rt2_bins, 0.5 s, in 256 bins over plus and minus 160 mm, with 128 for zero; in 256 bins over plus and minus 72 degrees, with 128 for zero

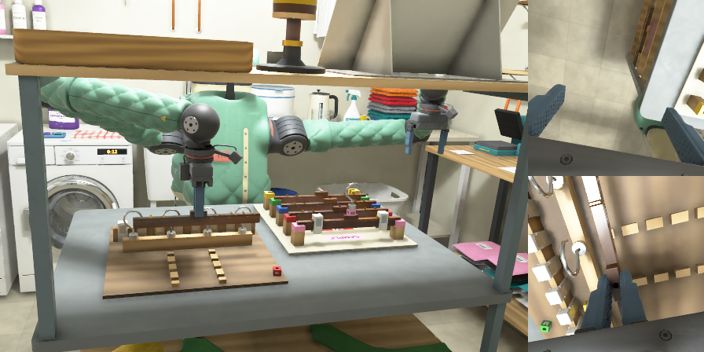R 777 -205 124, 0 0 -100, 100 0 0, 11. L 515 565 208, 0 0 -100, 0 -100 0, 110. Base. Camera 1830 -345 500, -93 26 -26, 26 97 5

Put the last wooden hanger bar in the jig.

0 80 193 160 128 128 128 255 128 128 128 128 128 128 0 128 128 128
